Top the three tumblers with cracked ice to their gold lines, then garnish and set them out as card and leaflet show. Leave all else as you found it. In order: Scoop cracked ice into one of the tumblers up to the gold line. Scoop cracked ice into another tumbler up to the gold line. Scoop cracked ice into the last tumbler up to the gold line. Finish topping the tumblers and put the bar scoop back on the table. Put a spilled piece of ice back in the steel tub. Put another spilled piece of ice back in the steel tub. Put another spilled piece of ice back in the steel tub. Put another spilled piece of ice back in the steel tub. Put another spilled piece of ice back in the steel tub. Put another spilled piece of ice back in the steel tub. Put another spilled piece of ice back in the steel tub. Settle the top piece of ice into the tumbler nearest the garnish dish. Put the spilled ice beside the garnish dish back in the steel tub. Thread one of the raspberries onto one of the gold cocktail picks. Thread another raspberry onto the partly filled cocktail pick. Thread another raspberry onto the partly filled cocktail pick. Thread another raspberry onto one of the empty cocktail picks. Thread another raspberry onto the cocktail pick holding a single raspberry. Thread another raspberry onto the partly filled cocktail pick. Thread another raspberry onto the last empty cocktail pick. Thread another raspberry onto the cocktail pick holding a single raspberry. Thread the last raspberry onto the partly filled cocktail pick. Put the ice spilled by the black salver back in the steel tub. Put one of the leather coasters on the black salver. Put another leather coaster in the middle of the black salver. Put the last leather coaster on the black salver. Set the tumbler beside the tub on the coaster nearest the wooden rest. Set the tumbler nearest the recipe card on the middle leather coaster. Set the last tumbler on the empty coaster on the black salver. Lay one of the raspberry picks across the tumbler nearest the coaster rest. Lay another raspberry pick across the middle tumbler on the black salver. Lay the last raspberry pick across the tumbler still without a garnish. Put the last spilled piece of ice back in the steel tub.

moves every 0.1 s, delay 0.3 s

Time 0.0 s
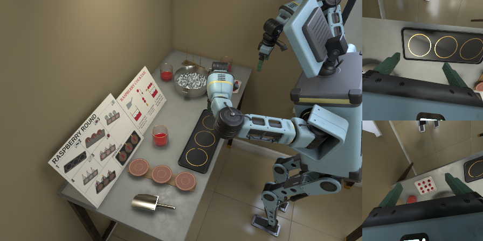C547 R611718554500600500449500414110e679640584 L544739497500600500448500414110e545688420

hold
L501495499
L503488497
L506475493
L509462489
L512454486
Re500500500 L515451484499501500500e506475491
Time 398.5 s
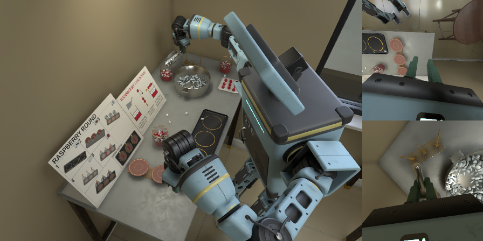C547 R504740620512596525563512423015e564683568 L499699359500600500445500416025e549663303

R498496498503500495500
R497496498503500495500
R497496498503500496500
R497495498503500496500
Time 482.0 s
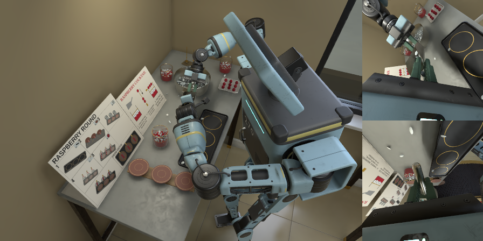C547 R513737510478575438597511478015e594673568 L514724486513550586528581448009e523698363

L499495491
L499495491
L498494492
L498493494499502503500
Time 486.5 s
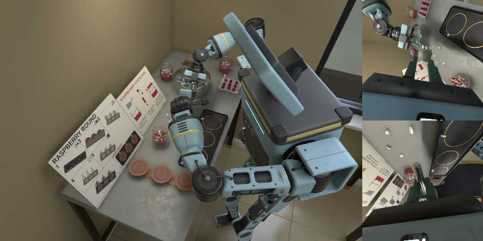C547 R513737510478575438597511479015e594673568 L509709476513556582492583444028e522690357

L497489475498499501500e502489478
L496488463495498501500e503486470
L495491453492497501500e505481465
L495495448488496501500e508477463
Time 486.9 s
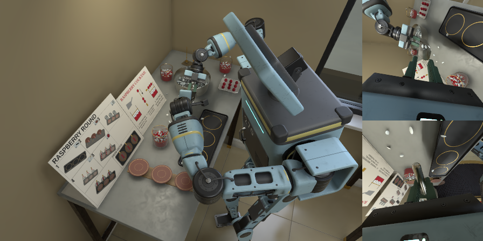C547 R513737510478575438597511479015e594673568 L508707472513557581492582444028e522689355

L495497445486495501500e511476464
L495498444485495501500e513477466
L495498443485495501500e514478468
L495498442484495500500e515479470
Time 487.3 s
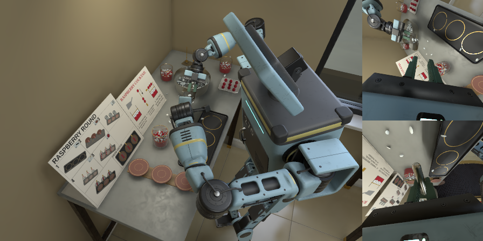C547 R513737510478575438597511479015e594673568 L506704450507568573494573432028e524681340

L495499442484495500500e516481473
L496497443485495500500e518481475
L496497442485494499500
L496498442484494499500
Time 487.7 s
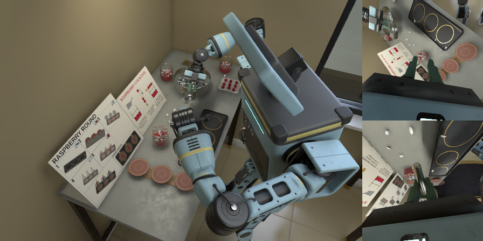C547 R513737510478575438597511479015e594673568 L504703425501583556500556417028e531672325

L495498442484495499500
L495497442484495499500
L496496442484494498500e517486485
L496496442484494498500e517487486
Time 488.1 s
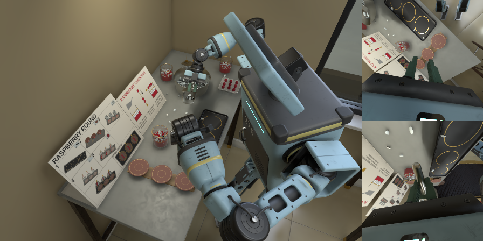C547 R513737510478575438597511479015e594673568 L502702399497593536507536407028e539665314

L496496444485495498500e515491488
L496497448486495497500e513493490
L497498460489496498500
L498499475493498499500
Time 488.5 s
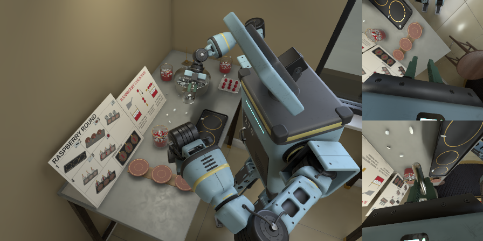C547 R513737510478575438597511479015e594673568 L500700374497599514516514402028e547660306

L499499488
hold
hold
hold
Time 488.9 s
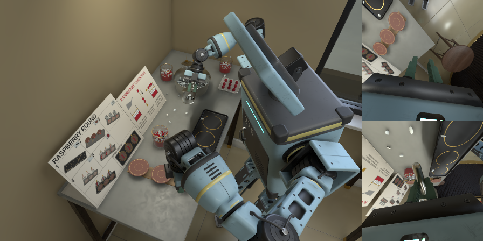C547 R513737510478575438597511479015e594673568 L500699359500600500521501402028e551658303

hold
R502501509501503500500
R504503520502506500500
R507504533503509500500
R510505542504511499500e527495491
R511506547504513499500e528496490 L500500500
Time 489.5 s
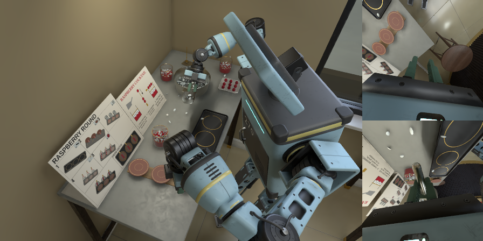C547 R513737510477575438597511478015e595672567 L499699358500600500521500402028e551658303

R511507547504513499500e524495491
R511506547504513499500e521495491
R511507548504514499500e517496492
R510506548504514499500e514497493
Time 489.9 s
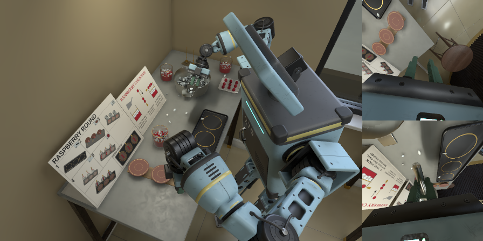C547 R517740529468579447592512462015e606670564 L499699358500600500521500402028e551658303

R511505547504513499500e511497494
R512506547504513498500e508498495
R512506548504513498500e505498497
R511506547504513497500e503499499
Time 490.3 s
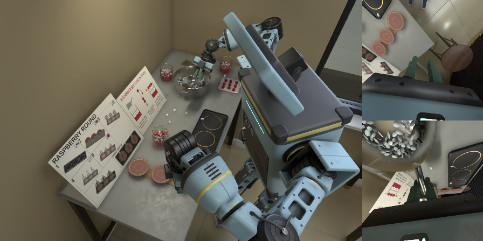C547 R522742550459582460582514445015e614668560 L499699358500600500521500402028e551658303

R512506547504513497500
R512507547504513497500
R512506546504513498500
R509504536503510498500e497502501
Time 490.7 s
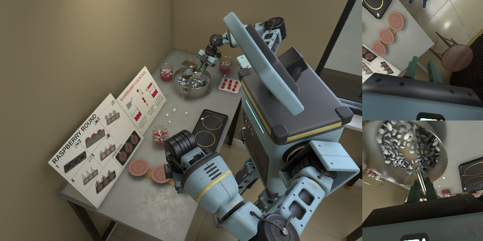C547 R527745571455586474570515430015e617668559 L499699358500600500521500402028e551658303

R506503525502507498500
R502501512501504499500
R501500504
R500500500
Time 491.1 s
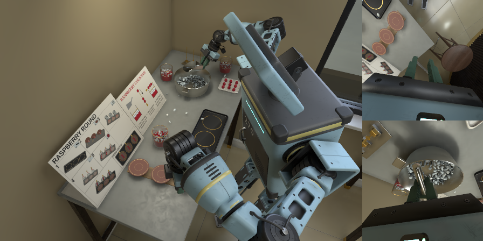C547 R532747589455588485558517420015e616668560 L499699358500600500521500402028e551658303

hold
R499499500
R495499505
R490500512501500499500
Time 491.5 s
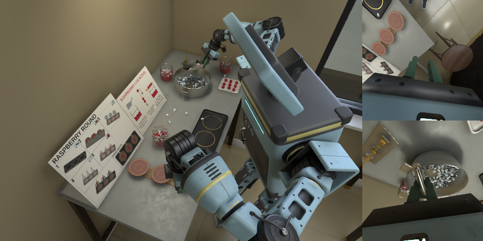C547 R533748594456589489554517418015e615668560 L499699358500600500521500402028e551658303

R483501520502500498500
R477501526502500498500
R474500529502500497500e466511514
R474500531502500497500
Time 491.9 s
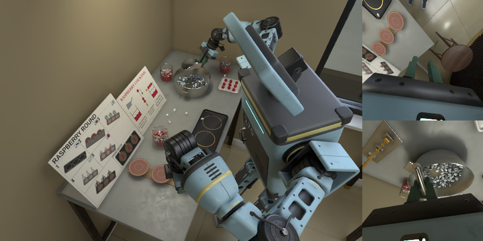C547 R530748597456589490555517418015e612668561 L499699358500600500521500402028e551658303

R474500531502500498500
R475501529503500497500
R476500527504500496500
R479499524504500495500
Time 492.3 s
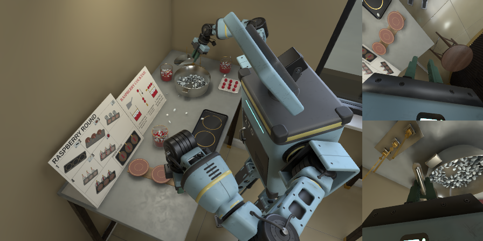C547 R518748610460591491556517418015e597672567 L499699359500600500521500402028e551658303

R485497516506500493500
R493496507508500490500
R497495502508500489500
R498494499508500489500
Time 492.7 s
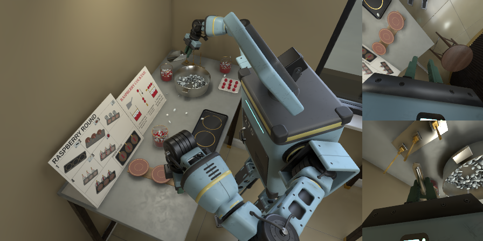C547 R508748622467594496557517419015e579676569 L499699359500600500521500402028e551658303

R498492498508500489500
R497492498508500489500
R497493498507500490500
R497493497507500491500
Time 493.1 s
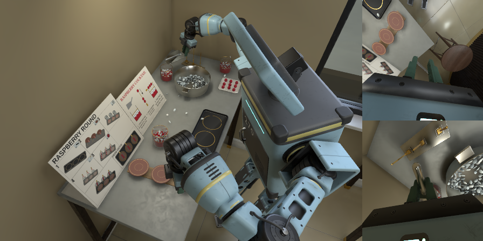C547 R507746622481598507559517421015e573675569 L499699358500600500521500402028e551658303

R497493497506500492500
R497494497505500492500
R497495498505500493500
R497495498505500494500
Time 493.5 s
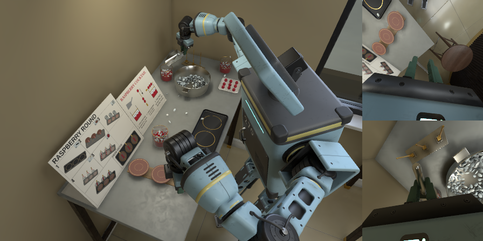C547 R505742621498598520562517423015e570674569 L499699358500600500521500402028e551658303

R498495498504500495500
R498496498503500496500
R498496498503500496500
R497496498503500495500
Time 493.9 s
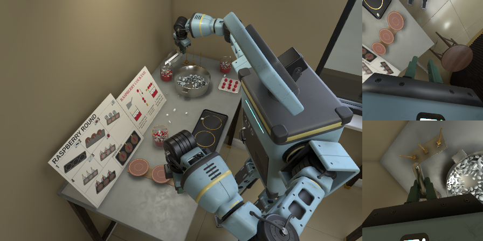C547 R504740620508596527564516425015e566675568 L499699358500600500521500402028e551658303

R497497498503500495500
R497497498503500496500
R497496498503500496500
R497495498503500496500
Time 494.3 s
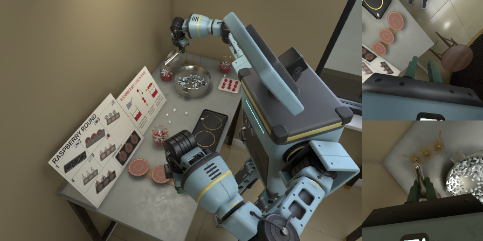C547 R503738619514594532565515425015e564676568 L499699358500600500521500402028e551658303

R498496498503500495500
R497496498503500495500
R496496497504500495500
R496495497504500495500
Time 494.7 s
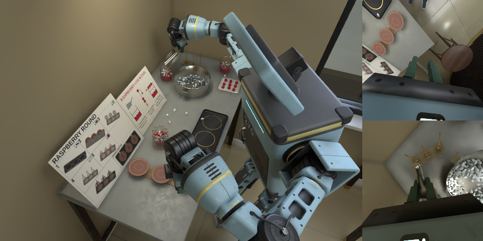C547 R502736619520591536566515426015e560678568 L499699358500600500521500402028e551658303

R496495496504500495500
R496495497504500495500
R496495497503500495500
R496495497503500495500
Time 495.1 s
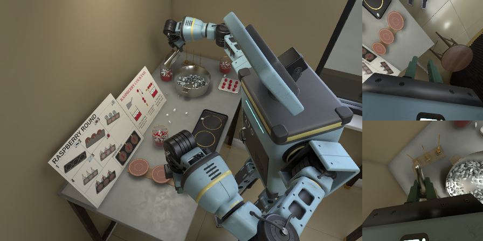C547 R500735617527587541567514427015e557680567 L499699358500600500521500402028e551658303

R496497498503500496500
R498498499502500497500
R499498499
R500498499
